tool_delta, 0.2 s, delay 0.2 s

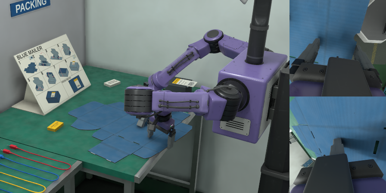R 17 913 1773, -35 81 -46, 48 58 65, 0. L 100 913 1638, -1 97 24, 77 16 -61, 94. Base. Camera 929, 2 40 92, 100 -4 0

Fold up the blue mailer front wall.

R500505507499499500501 L505475463502500497500 B500500500
